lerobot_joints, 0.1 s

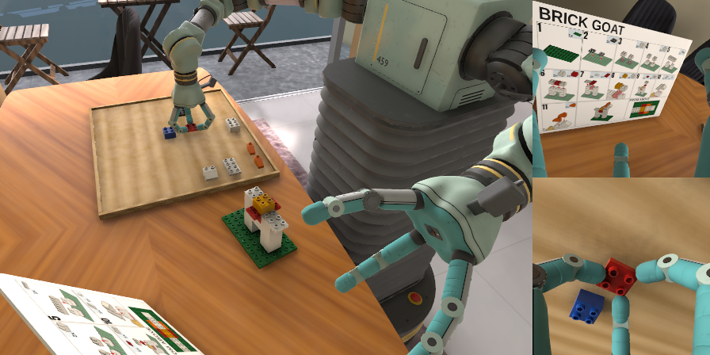R joints 83 57 -100 100 -123 89 116, 476 -348 769, 0 0 -100, 15 99 0, 33, tips 0 -25 132, 21 11 132, -22 12 133. L joints -37 98 38 130 -161 54 23, 539 398 1049, 92 -2 -39, 30 -57 76, 142, tips 0 82 147, 71 -41 147, -71 -41 147. Torso joints 286. Base. Camera 718 524 1345, -38 -66 -65, -88 47 4
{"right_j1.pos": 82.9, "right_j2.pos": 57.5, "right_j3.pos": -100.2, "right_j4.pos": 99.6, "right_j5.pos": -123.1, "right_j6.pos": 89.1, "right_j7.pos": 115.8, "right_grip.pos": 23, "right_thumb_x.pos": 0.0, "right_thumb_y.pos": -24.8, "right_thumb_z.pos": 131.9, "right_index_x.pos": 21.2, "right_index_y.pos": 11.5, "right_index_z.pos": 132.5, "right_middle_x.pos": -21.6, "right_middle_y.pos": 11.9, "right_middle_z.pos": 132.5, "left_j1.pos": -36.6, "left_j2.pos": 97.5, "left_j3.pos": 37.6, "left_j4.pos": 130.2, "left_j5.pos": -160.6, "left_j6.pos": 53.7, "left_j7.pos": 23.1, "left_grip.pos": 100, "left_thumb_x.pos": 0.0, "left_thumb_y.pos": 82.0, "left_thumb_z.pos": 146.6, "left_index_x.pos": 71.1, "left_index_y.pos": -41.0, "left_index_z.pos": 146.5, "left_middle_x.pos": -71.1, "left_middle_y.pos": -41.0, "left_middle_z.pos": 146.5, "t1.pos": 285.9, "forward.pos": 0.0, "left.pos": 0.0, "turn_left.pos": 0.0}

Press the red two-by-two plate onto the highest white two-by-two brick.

{"right_j1.pos": 86.5, "right_j2.pos": 54.5, "right_j3.pos": -99.1, "right_j4.pos": 103.9, "right_j5.pos": -123.0, "right_j6.pos": 94.2, "right_j7.pos": 118.9, "right_grip.pos": 13, "right_thumb_x.pos": 0.0, "right_thumb_y.pos": -20.9, "right_thumb_z.pos": 129.9, "right_index_x.pos": 14.1, "right_index_y.pos": 7.8, "right_index_z.pos": 128.1, "right_middle_x.pos": -13.8, "right_middle_y.pos": 8.2, "right_middle_z.pos": 127.9, "left_j1.pos": -36.6, "left_j2.pos": 97.5, "left_j3.pos": 37.6, "left_j4.pos": 130.2, "left_j5.pos": -160.6, "left_j6.pos": 53.7, "left_j7.pos": 23.1, "left_grip.pos": 100, "left_thumb_x.pos": 0.0, "left_thumb_y.pos": 82.0, "left_thumb_z.pos": 146.6, "left_index_x.pos": 71.1, "left_index_y.pos": -41.1, "left_index_z.pos": 146.5, "left_middle_x.pos": -71.1, "left_middle_y.pos": -41.0, "left_middle_z.pos": 146.5, "t1.pos": 285.9, "forward.pos": 0.0, "left.pos": 0.2, "turn_left.pos": 0.0}
